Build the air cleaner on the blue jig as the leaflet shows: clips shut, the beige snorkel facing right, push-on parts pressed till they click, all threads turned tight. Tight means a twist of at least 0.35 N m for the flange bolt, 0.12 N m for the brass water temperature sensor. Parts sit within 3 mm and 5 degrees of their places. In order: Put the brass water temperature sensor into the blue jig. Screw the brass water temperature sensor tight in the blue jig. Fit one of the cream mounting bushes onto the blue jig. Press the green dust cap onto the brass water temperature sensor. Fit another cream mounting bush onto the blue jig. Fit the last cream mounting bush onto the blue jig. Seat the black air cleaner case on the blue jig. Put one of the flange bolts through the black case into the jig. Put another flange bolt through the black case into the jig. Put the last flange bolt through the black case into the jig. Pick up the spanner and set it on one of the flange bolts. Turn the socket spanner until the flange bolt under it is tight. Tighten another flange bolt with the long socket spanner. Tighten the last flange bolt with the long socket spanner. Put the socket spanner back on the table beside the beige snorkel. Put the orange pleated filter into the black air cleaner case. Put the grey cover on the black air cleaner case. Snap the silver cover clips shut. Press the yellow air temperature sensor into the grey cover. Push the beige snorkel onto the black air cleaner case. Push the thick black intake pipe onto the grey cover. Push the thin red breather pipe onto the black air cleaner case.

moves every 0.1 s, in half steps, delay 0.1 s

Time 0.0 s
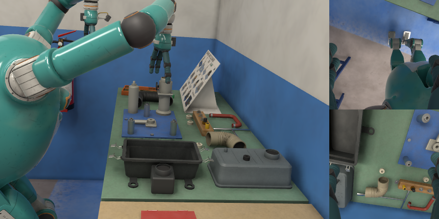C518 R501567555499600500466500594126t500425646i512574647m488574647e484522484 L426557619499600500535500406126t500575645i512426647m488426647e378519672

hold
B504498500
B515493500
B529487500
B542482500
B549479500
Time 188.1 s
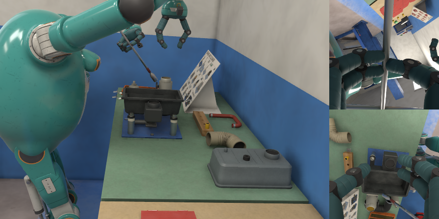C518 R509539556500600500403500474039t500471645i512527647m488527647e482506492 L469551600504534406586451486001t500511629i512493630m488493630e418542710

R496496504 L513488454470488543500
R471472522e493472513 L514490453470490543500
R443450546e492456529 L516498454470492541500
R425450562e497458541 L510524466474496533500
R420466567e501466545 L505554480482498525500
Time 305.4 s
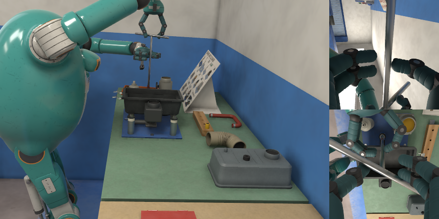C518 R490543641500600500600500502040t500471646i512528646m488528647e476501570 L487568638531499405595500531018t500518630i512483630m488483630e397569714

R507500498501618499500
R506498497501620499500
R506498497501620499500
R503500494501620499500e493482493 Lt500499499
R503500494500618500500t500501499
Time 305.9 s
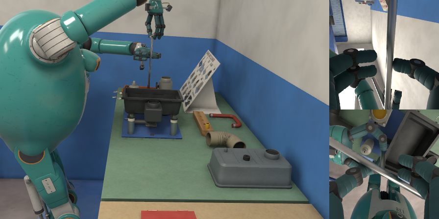C518 R491543641501600500555499416040t500470646i512528646m488528647e475498569 L487568638532499405595500532019t500519630i512483630m488483630e397569714

R500500494501620501500
R500502494503620500500
R498500493501620499500
R497498494500620500500e484476496
R496500496500620500500
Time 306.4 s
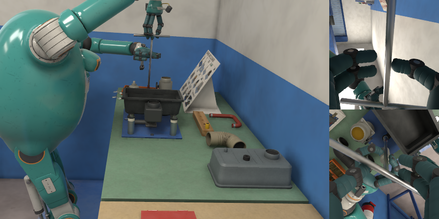C518 R491543639500600500449500414040t500471645i512528646m488528647e473494567 L487568638531499405595500531018t500518629i512483630m488483630e397569714

R494500497501620499500
R494498497501604499500
R500490500500520500500
R503482503499430501500
R504482504499388501500
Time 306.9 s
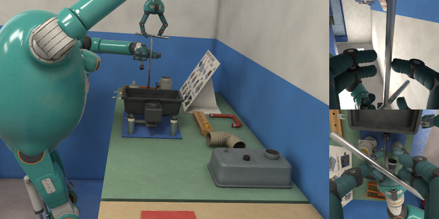C518 R490541638500600500405500470040t500471645i512528646m488528647e470489567 L487568638532499405595500532018t500518629i512483630m488483630e397569714

R504482504499380501500
R504480504500380500500
R503482506500382500500e498508511
R502490504499382499500e499506513
R499496507499382499500e502512510
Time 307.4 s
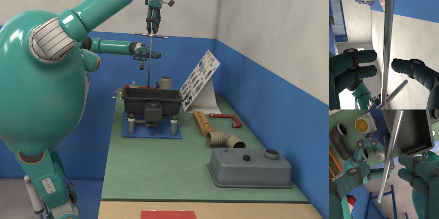C518 R491536639500600500484500401040t500471645i512528646m488528647e471493569 L487568638531499405595499531018t500518629i512483630m488483630e397569714

R499502507499382501500
R497498506499382501500
R497502503499382501500
R494502503500380500500
R494500503500380500500
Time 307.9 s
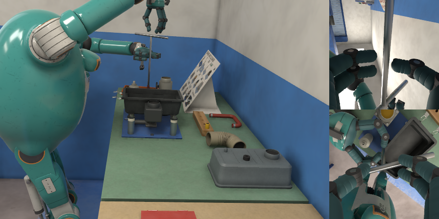C518 R491536641500600500574500433040t500471645i512528646m488528647e472497572 L487568638531499405595500531018t500518629i512483630m488483630e397569714

R494500503500380500500
R494506500499382501500
R496514499497390500500
R496526499500432500500
R499536499500476500500e515510487
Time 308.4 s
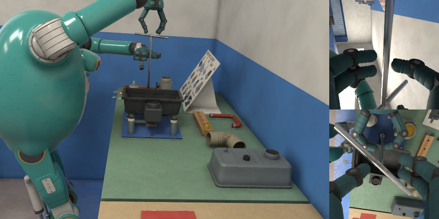C518 R489538641500600499591500542040t500471645i512528646m488528647e475500572 L487568638531499405595500532018t500518629i512483630m488483630e397569714

R501526499
hold
hold
hold
R503500500500550500500
R506502503500600500500
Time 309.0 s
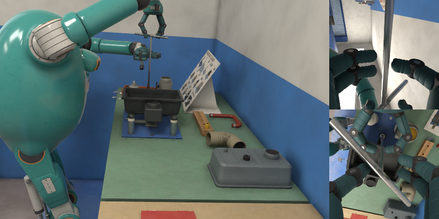C518 R489543641500600500589500546040t500471645i512528646m488528647e477502570 L487568638532499405595500532018t500518629i512483630m488483630e397569714

R506500503501618499500
R506500500501620499500
R506500497501620499500t500500501
R507500496501620499500
R504498496501618499500e493480493
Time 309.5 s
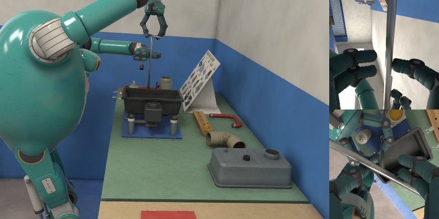C518 R491543641500600499584500446040t500471645i512528646m488528647e475500570 L487568638532499405595500532018t500518629i512483630m488483630e397569714

R504500496501620499500
R503500494501620499500 Lt500499500
R500498494503620500500
R498500493503620500500
R498500493500618500500t500501499
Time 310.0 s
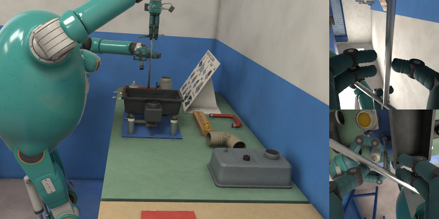C518 R491543640500600500488500401040t500471646i512528646m488528647e474495568 L487568638531499405595500531018t500518630i512483630m488483630e397569714

R497500494500620500500e483478498
R494500497501620499500
R494498497501620499500
R496500499501602501500
R500492500500520500500
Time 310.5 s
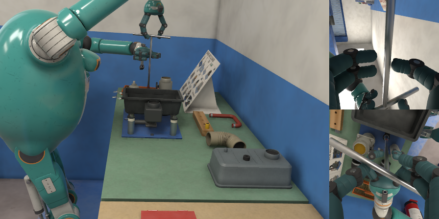C518 R490543638501600500406500467040t500471645i512528646m488528647e470490567 L487568638531499405595500531018t500518630i512483630m488483630e397569714

R504484501500430500500
R506480503499390501500
R504480504499382501500
R503480506497380500500t500499500
R503482506499380499500e499508510
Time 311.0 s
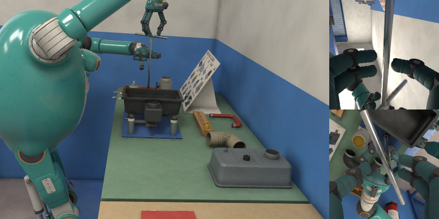C518 R491539639500600500432500427039t500471645i512528646m488528647e471492568 L487568638531499405595500532018t500518630i512483630m488483630e397569714

R500490506500380500500e500506508
R500496506499382501500
R500500506499380501500
R497502506500380500500
R496500504500380500500
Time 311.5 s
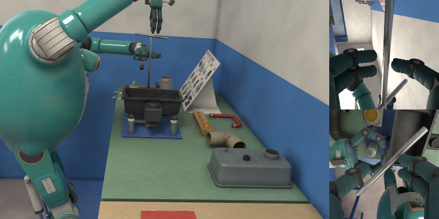C518 R491536640500600500526500403040t500471645i512528646m488528647e472495571 L487568638532499405595499532018t500518630i512483630m488483630e397569714

R494498503500382500500
R494502503499382501500
R494502503497382500500
R494506500500380500500
R494514497499390501500
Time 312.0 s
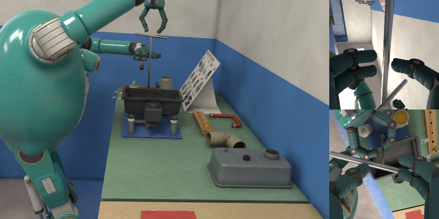C518 R490537641500600500600500492040t500471645i512528646m488528647e473499572 L487568638531499405595500532018t500518630i512483630m488483630e397569714

R497528497499432501500
R499536501500476500500
R500526500
hold
hold
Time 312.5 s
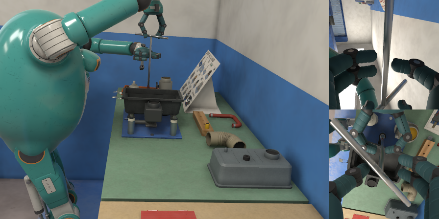C518 R489543641500600500590500544040t500471645i512528646m488528647e477503570 L487568638532499405595500532018t500518630i512483630m488483630e397569714

hold
R504500501500550500500e493488502
R506500503500600500500
R504498501501618499500
R506500500501618499500
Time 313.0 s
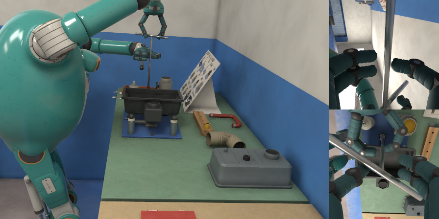C518 R490543641500600499600500508040t500470645i512528646m488528647e476501570 L487568638532499405595500532018t500518630i512483630m488483630e397569714

R506500497501620499500t500501500
R507500496501620499500
R504500496501620499500
R504500496503622500500e493482493
R503500494503620500500 Lt500499499
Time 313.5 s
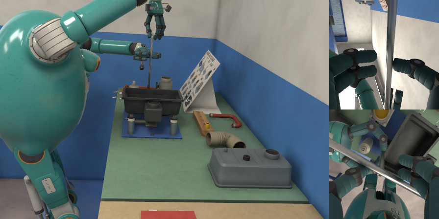C518 R491543641501600500561499421041t500470645i512528646m488528647e475498569 L487568638532499405595500532019t500519630i512483630m488483630e397569714

R501498493500618500500
R497500494500620500500
R497500494501620499500t500501501
R497500494501620499500e487476493
R496500496500620500500
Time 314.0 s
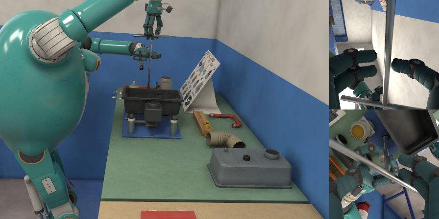C518 R491543639501600500445500416040t500471645i512528646m488528647e473493567 L487568638531499405595500531018t500518629i512483630m488483630e397569714

R494500497501620501500t500501500
R494498500501604499500
R500490500500522500500
R501484501499432501500t500500499
R506482503499390501500
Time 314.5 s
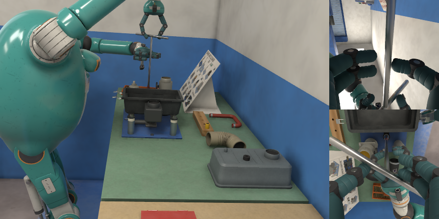C518 R490542638500600499402500483039t500472646i512528646m488528647e469489567 L487568638532499405595499532018t500518629i512483630m488483630e397569714

R506480503500380500500e504510507
R504480504500380500500
R500482506500380500500
R502494507499382501500
R502496507497382500500
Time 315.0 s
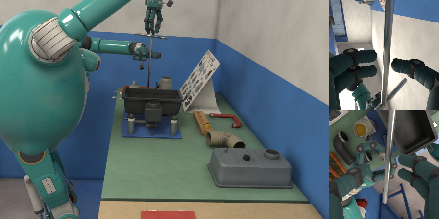C518 R491537639500600500468500405039t500471645i512528646m488528647e471493569 L487568638531499405595500531018t500518629i512483630m488483630e397569714

R500498506499382499500
R496500504500380500500
R496500504499382501500
R496500504499382501500
R494502503499382501500
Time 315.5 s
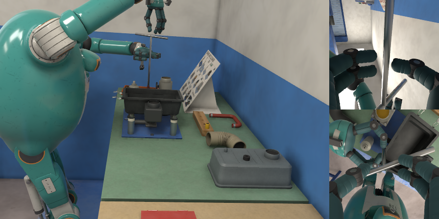C518 R491537641500600500563500422039t500471645i512528646m488528647e472497571 L487568638531499405595500531018t500518629i512483630m488483630e397569714

R493502502500380500500
R494506500500382500500e507504496
R496512499500388500500
R497526500500432500500
R500536500500474500500
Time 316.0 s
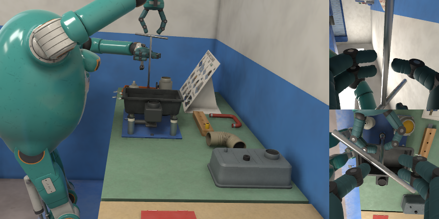C518 R489538641500600500595500531039t500471645i512528646m488528647e474499571 L487568638532499405595500532018t500518629i512483630m488483630e397569714

R500526500
hold
R500500500
hold
hold
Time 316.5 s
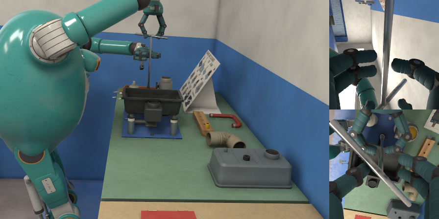C518 R489543641500600500591500542039t500471645i512528646m488528647e477502570 L487568638532499405595500532018t500518629i512483630m488483630e397569714

hold
R503500500500550500500
R504500501500600500500
R504500501500618500500
R506500500501620499500
R506500497501620499500
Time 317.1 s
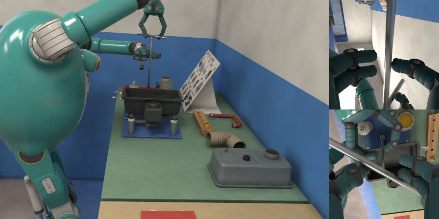C518 R490543641500600499599500484040t500471645i512528646m488528647e476501570 L487568638532499405595500532018t500518629i512483630m488483630e397569714

R505500494501618499500e493482493
R505500494501620499500e491480495
R504498496501622499500e491482495
R501500496503620500500
R500500494501618501500
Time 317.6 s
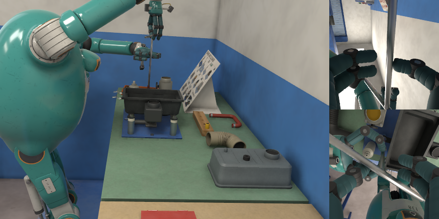C518 R491543640501600500538499408040t500471645i512528646m488528647e474496569 L487568638531499405595500531019t500519630i512483630m488483630e397569714

R498500493500618500500
R497500494500620500500
R496500496501620499500e486478495
R496500496501618499500t500500501
R494500497501618499500
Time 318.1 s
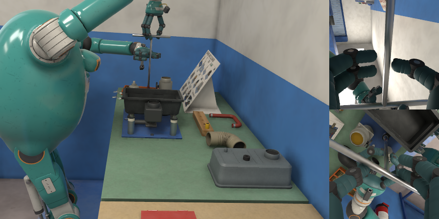C518 R491543639500600500425500433040t500471645i512528646m488528647e472492567 L487568638531499405595500532018t500518629i512483630m488483630e397569714

R496500499500604500500
R500490500500522500500
R504482501499430501500t500501499e501506501
R504480501499390501500t500500499e506510503
R504482504499382501500e507514507
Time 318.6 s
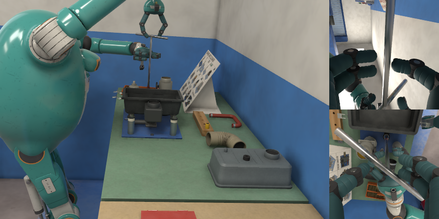C518 R490541638500600500406500467040t500471646i512528646m488528647e469489567 L487568638531499405595500531018t500518629i512483630m488483630e397569714

R503480506499380501500
R503482506499380501500
R500488506500382500500
R500498506500382500500
R500502506500382500500
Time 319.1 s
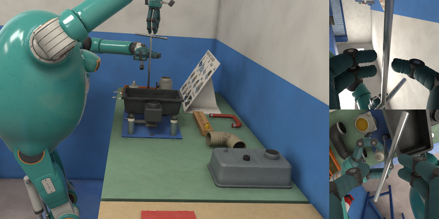C518 R491537640500600500488500401040t500471645i512528646m488528647e471493570 L487568638532499405595500532018t500518629i512483630m488483630e397569714

R499500507499382501500
R496500504499380501500
R493500504500380500500e502506504
R494500503500382500500
R493502502500380500500
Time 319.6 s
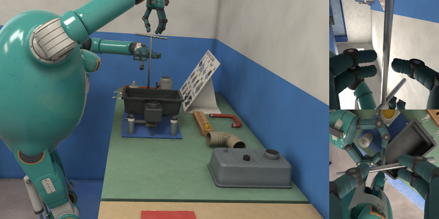C518 R491537641500600500584500445040t500471645i512528646m488528647e473497571 L487568638532499405595500532018t500518629i512483630m488483630e397569714

R494510500499382501500
R497512500497390500500
R497526500499432499500
R497536500500474500500
R501526499
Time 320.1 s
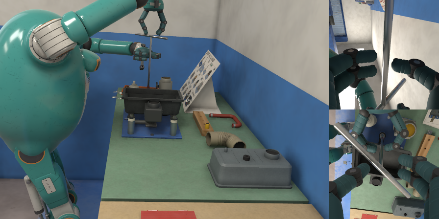C518 R489540641501600499593500537040t500471645i512528646m488528647e475501571 L487568638531499405595500531018t500518629i512483630m488483630e397569714

hold
hold
hold
R501500501500550500500
R504500501500600500500
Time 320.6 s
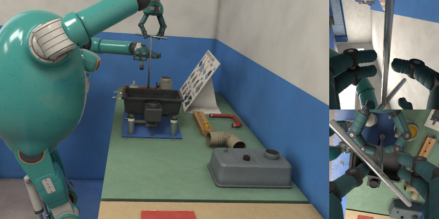C518 R489543641500600500592500539040t500471645i512528646m488528647e477502570 L487568638531499405595500532018t500518629i512483630m488483630e397569714

R506500500501616499500e491484497
R506500500501618499500
R506498497501620499500
R506500497501620499500t500501500
R505500494501620499500
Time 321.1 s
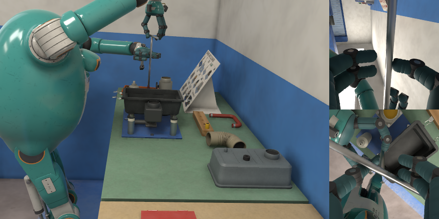C518 R491544641500600499581499441041t500470645i512528646m488528647e475499570 L487568638532499405595500532018t500518630i512483630m488483630e397569714

R503500494501620499500
R503500494501620499500e491478492
R500500494503618500500
R500500494503620500500
R497496494501620499500
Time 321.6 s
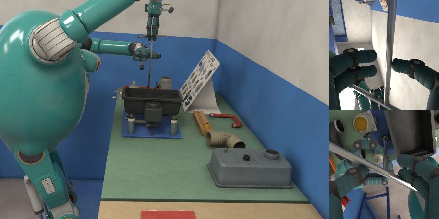C518 R491544639500600500482500402040t500471645i512528646m488528647e473495568 L487569638531499405595500531018t500518629i512483630m488483630e397569714

R496498496500618500500
R496498496500616500500t500502500
R500500500500474500500m500497499 L500500500
R503500503m500496499
Rt500501500
